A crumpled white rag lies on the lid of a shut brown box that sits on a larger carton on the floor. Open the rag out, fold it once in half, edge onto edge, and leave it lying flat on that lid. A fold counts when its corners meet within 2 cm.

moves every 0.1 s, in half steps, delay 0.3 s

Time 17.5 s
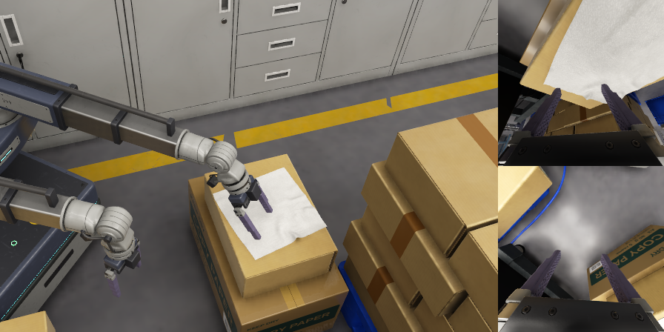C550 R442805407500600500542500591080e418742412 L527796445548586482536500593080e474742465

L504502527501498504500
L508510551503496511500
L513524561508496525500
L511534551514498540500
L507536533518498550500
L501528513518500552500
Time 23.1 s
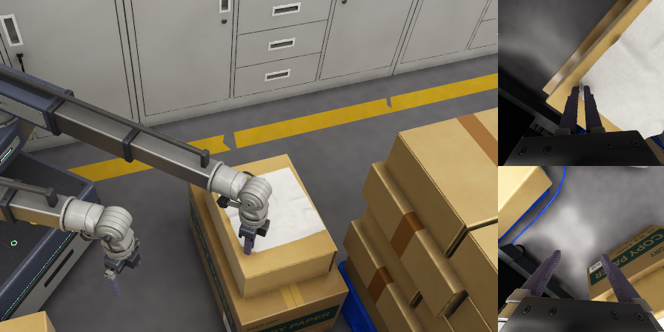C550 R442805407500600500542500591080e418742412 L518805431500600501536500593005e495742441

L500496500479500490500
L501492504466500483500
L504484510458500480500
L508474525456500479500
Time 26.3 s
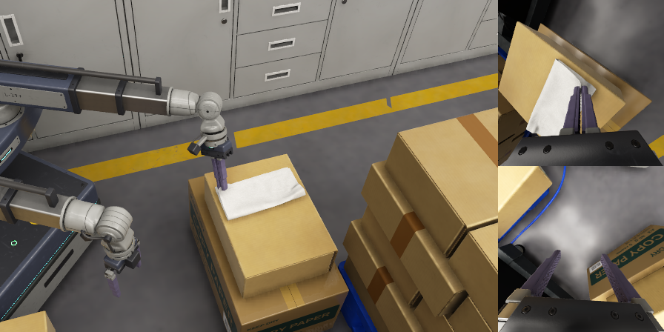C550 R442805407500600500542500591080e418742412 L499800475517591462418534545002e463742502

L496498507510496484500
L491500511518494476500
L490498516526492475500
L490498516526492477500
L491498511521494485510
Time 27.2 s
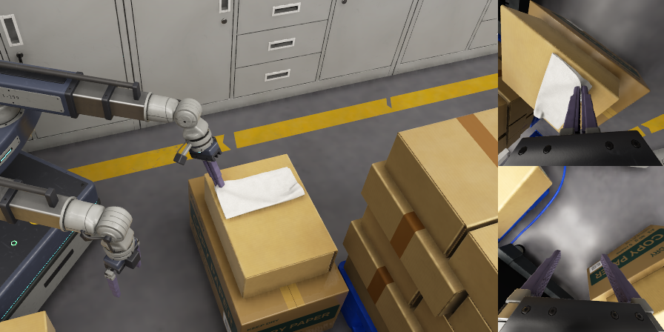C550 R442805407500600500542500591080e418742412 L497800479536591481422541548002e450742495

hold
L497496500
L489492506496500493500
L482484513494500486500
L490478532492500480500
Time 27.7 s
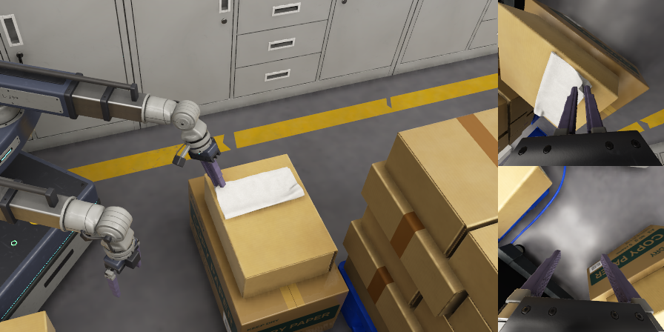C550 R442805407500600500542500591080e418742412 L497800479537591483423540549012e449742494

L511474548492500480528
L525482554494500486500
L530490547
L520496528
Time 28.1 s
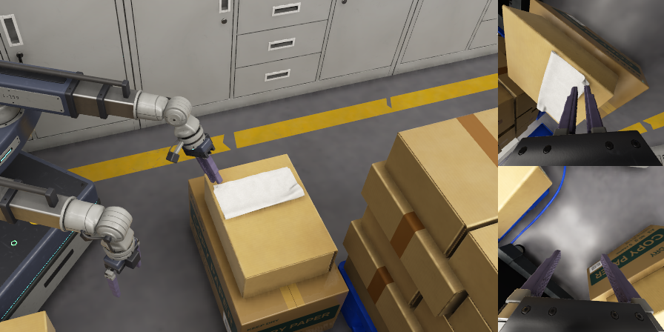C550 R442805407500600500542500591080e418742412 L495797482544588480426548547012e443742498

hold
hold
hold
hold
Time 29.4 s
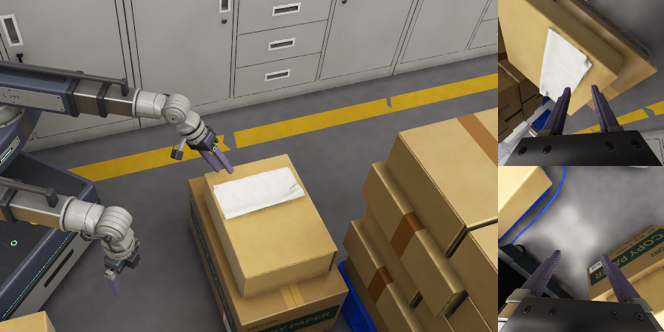C550 R442805407500600500542500591080e418742412 L500796488553585494428549549040e443742499

L509504466537482526500
L507508465530482533500
L507512467520484540500
L506522475500490540500
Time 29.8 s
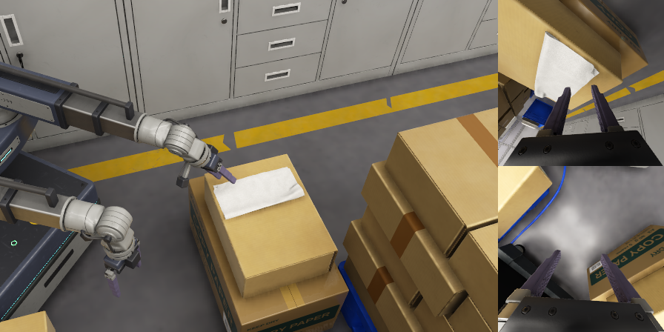C550 R442805407500600500542500591080e418742412 L502796481545586525419528551040e448742477

L504530482480494534500
L500526492472498525500
L499518499474500517500
L494510503483500508500
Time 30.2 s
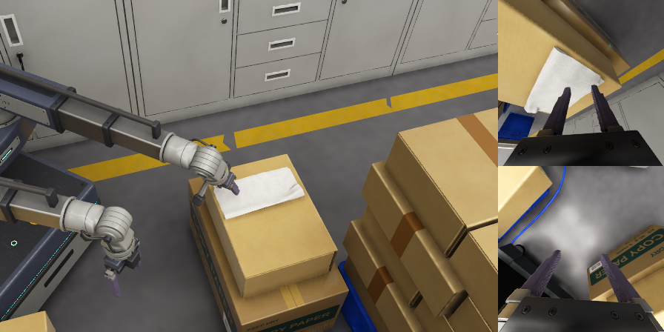C550 R442805407500600500542500591080e418742412 L503800475521591535411503545040e466742462

L491502506
L487496504503500497500
L484492507510500496500
L480494508506500497500
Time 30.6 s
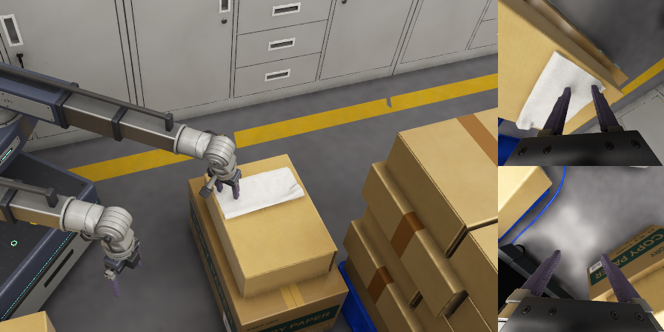C550 R442805406500600500542500591080e418742412 L503803475510597521410500544040e473742469

L482500510497500500500
L487504507489500506500
L494508503483500508500
L499508499477500511500
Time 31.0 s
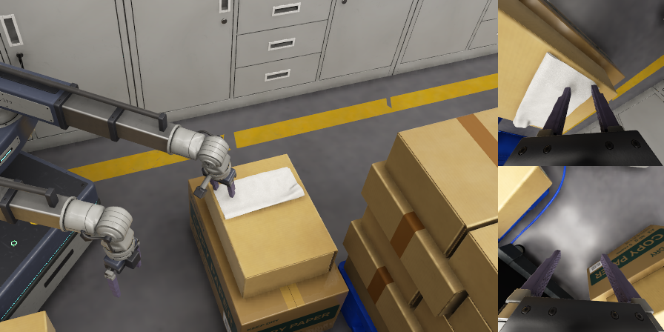C550 R442805407500600500542500591080e418742412 L500803476512596524410500544040e469742469

L500508500473500513500
L500504500473500513500
L500502500479500510500
L500502500489500506500
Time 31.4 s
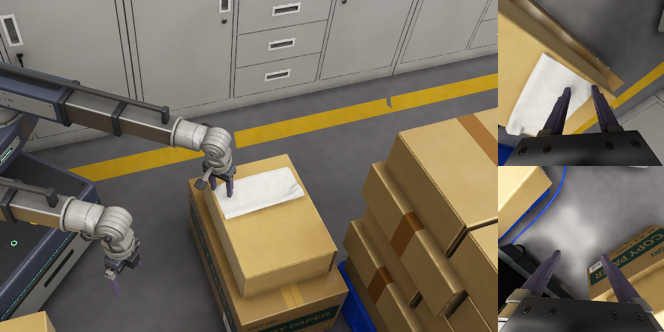C550 R442805407500600500542500591080e418742412 L498805477506599512410500544040e470742475

hold
L500500500510500496500
L500498500523500489500
L500490500537500480500
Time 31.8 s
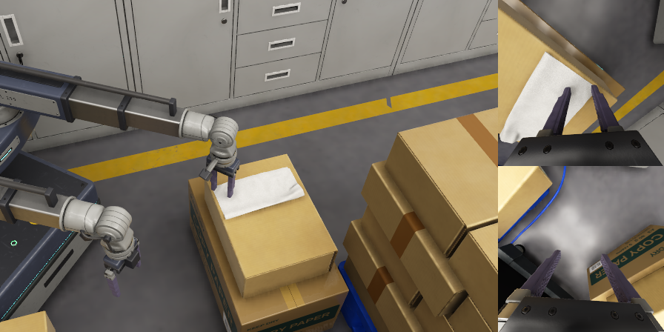C550 R442805406500600500542500591080e418742412 L498805477500600501410500544040e474742482

L503480500545500478500
L521466501551500475500
L545456503548500475500
L581460504537500480500
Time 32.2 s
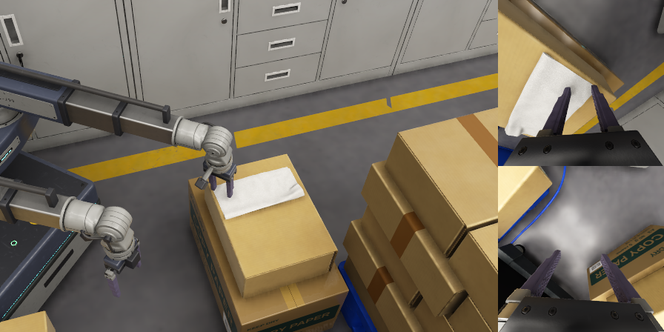C550 R442805407500600500542500591080e418742412 L498804477508598517410500544040e471742476

L603468507525500489500
L600480507516500493500
L579486506510500496500
L544492504
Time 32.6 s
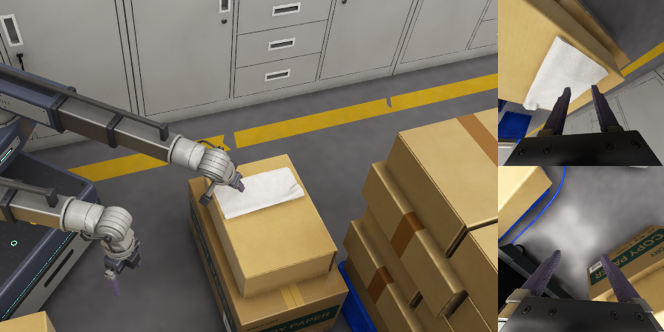C550 R442805407500600500542500591080e418742412 L509797478522587544410500544040e470742461

hold
L501496501
hold
hold
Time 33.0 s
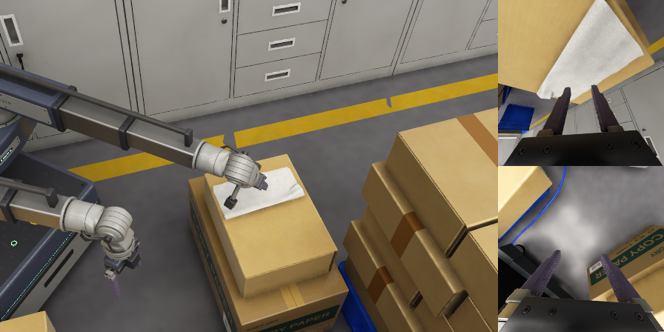C550 R442805406500600500542500591080e418742412 L523795478524584549410499544040e485742457

L524498504
L551498509
L585502514497500500500
L600506516494502503500
L593516517484500507500
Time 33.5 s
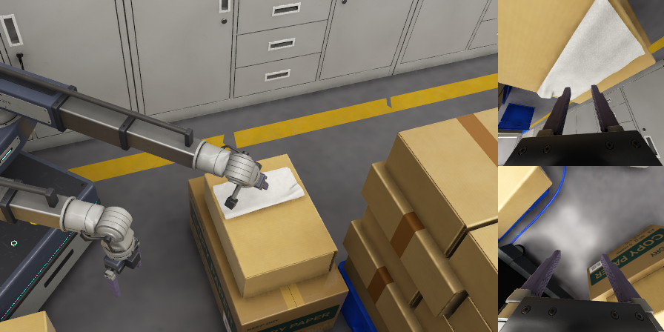C550 R442805406500600500542500591080e418742412 L524795479524584549410500544040e486742457

L569526513475500511500
L538532507465500515500
L513532501459500518500
L500528500456500521500
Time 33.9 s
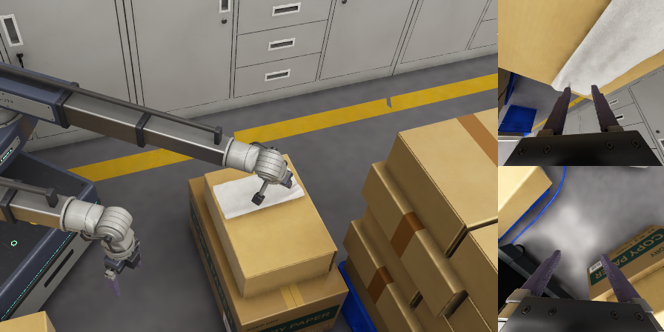C550 R442805407500600500542500591080e418742412 L542797481522587545410499544040e504742461

L497520500456500521500
L499510499462500518500
L500504500470500515500
L500502500483500508500
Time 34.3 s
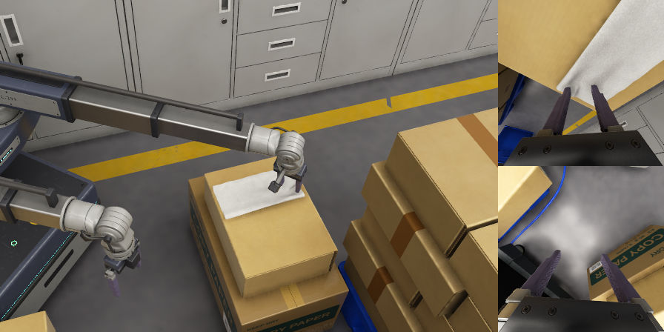C550 R442805407500600500542500591080e418742412 L547803482510597521410500544040e516742475

hold
hold
hold
R500496500 L499498499
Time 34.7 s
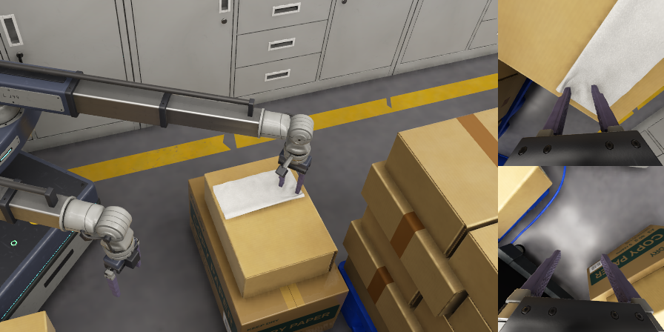C550 R442805406500600500542500591080e418742412 L547805482500600500410500544040e522742486

R500486500e500486500 L500486500e500486497
R500470500e500472500 L500470500e500472497
R500452500e500458500 L500452500e501458499
R500440500e500452500 L497440500e499452499
R500434500e500450500 L497432500e499450499
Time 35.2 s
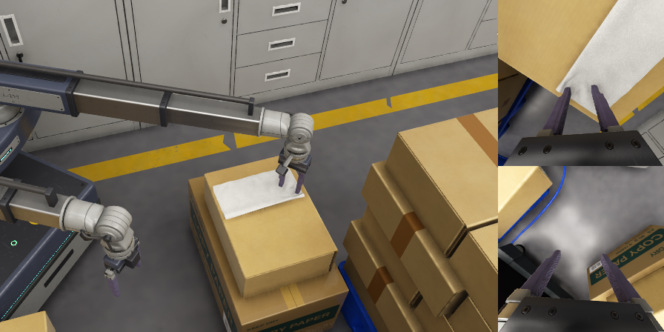C550 R442804407500600500542500591080e418742412 L547804482500600500410500544040e522742486

R499434499e500450500 L499434499e500450500
R499434499e500450500 L500434500e501450499
R499436499e500452500 L500434500e500452500
R500438500e500452500 L500436500e500452500
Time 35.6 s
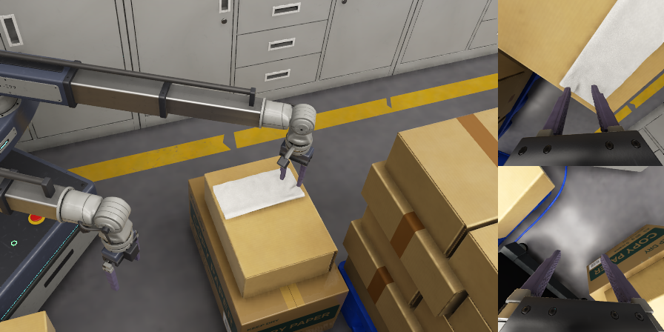C550 R442795407500600500542500591080e418732412 L547795482500600500410500544040e522732486

R499436501e500452500 L500436500e500452500
R499438501e500452500 L500436500e500452500
R500444500e500452500 L497444500e500452500
R500458500e500460500 L497458500e500460500
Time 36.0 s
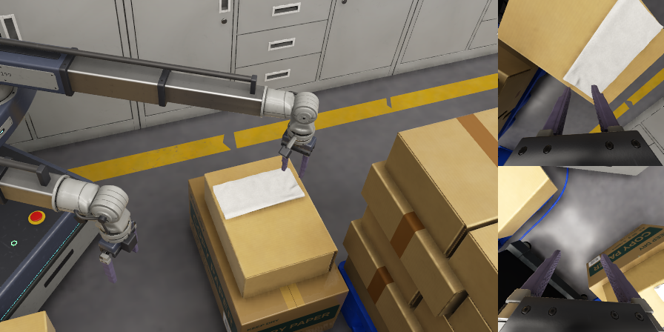C550 R442785406500600500542500591080e418722412 L547785482500600500410500544040e522722486

hold
L500494500
hold
hold
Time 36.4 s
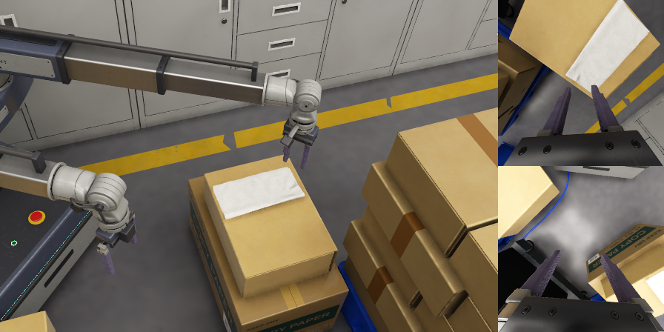C550 R442776407500600500542500591080e418713412 L547776482500600500410500544040e522713486

hold
hold
hold
hold
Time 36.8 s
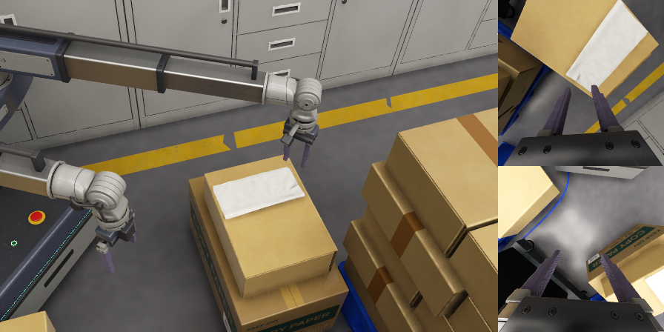C550 R442775407500600500542500591080e418712412 L547775482500600500410500544040e522712486

hold
hold
hold
hold
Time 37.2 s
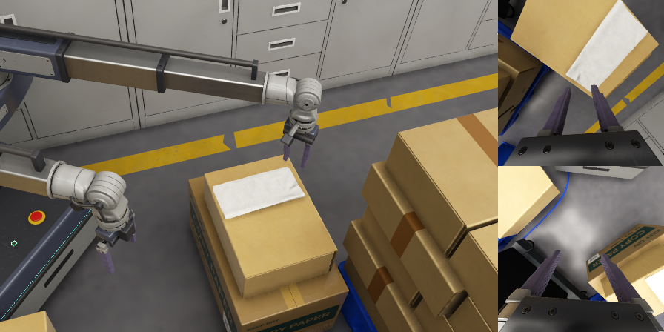C550 R442775407500600500542500591080e418712412 L547775482500600500410500544040e522712486

hold
hold
hold
hold
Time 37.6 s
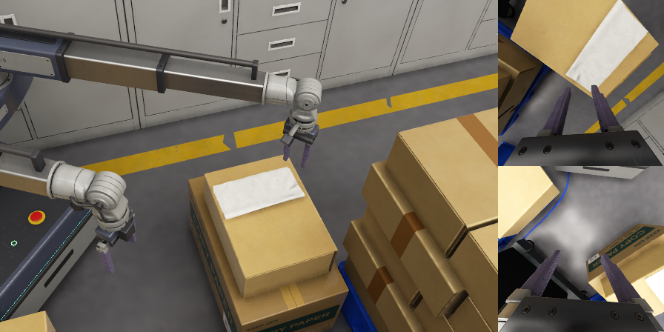C550 R442775407500600500542500591080e418712412 L547775482500600500410500544040e522712486

done
